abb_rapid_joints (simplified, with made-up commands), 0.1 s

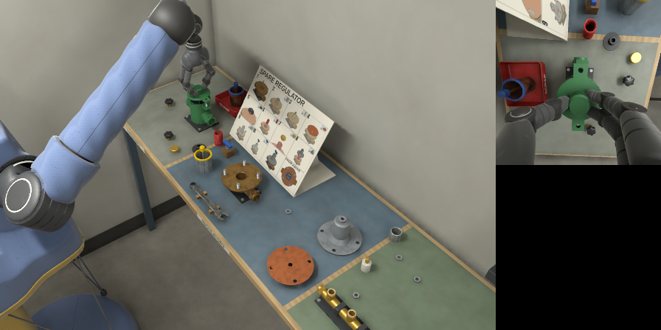R joints 125 3 -129 82 -58 39 0, 852 66 166, 0 0 -100, -98 20 0, 28, tips 0 -26 176, 15 23 177, -15 25 178. Torso joints 565. Base. Camera -140 -1196 1233, 51 52 -68, 70 -72 -2
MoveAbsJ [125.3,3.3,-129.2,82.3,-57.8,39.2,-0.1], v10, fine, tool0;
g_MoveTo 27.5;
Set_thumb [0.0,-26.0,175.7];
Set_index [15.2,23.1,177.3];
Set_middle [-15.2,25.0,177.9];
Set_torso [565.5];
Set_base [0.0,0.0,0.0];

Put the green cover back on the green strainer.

MoveAbsJ [125.1,3.4,-129.1,82.5,-57.7,38.9,0.1], v30, fine, tool0;
g_MoveTo 12.8;
Set_thumb [0.0,14.3,154.1];
Set_index [15.2,-9.0,163.3];
Set_middle [-15.2,-10.2,162.8];
Set_base [0.0,-0.1,0.0];
